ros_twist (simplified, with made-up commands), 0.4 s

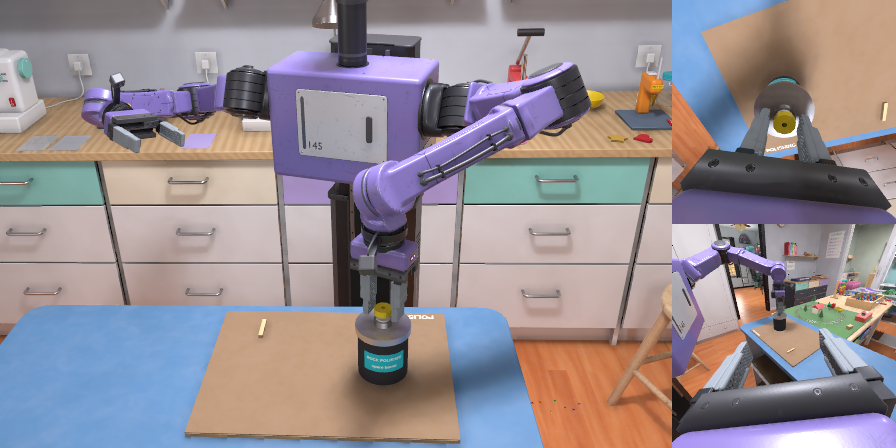R 322 -320 294, 39 91 -12, 91 -37 18, 94. L 519 209 138, 0 0 -100, -16 -99 0, 40. Camera 1386 466 773, -82 -32 -47, -35 94 -3

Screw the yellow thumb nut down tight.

right_twist: {linear: {x: 0.000, y: 0.000, z: 0.000}, angular: {x: 0.00, y: 0.00, z: 0.00}}
right_gripper: {position: 0.094}
left_twist: {linear: {x: 0.000, y: 0.000, z: 0.002}, angular: {x: -0.01, y: -0.01, z: 2.03}}
left_gripper: {position: 0.040}
